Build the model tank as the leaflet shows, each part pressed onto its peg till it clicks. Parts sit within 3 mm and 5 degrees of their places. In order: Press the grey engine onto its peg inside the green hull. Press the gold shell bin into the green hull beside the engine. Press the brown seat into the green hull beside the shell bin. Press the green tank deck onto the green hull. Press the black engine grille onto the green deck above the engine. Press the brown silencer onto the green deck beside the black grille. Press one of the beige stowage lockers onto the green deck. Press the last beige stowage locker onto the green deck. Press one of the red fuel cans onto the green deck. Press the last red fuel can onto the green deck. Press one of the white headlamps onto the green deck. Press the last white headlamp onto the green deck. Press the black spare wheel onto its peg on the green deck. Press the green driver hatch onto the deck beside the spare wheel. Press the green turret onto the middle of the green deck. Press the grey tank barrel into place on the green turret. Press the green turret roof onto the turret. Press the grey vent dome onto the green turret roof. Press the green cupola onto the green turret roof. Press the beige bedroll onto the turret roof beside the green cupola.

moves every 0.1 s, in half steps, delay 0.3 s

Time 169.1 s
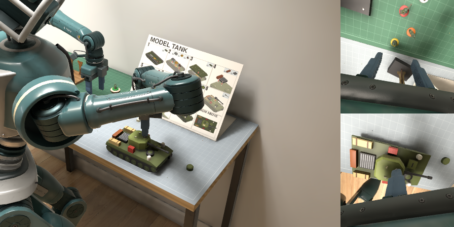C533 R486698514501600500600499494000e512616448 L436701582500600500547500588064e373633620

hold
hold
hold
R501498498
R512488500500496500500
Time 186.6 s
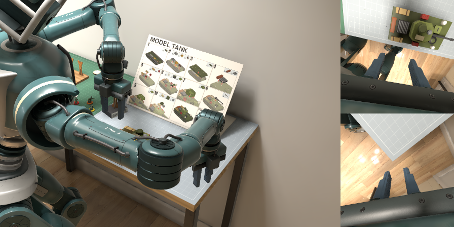C533 R532701463500600500585500553028e500627397 L462676511501600500585499448053e445619584

done
